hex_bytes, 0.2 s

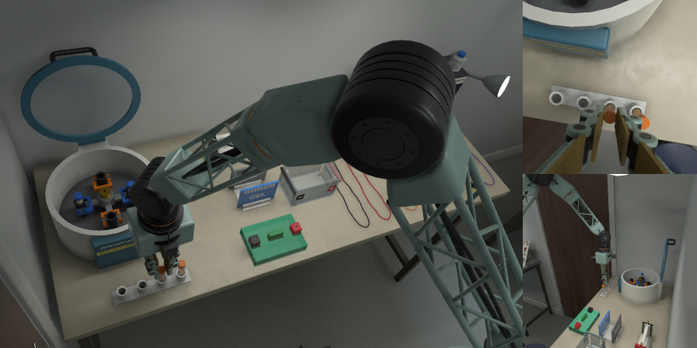R -69 1045 478, 0 100 -1, 90 0 43, 18. Base. Camera 1997, 13 79 60, 99 -16 0

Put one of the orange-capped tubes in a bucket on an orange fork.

808801662800800800E84800800800
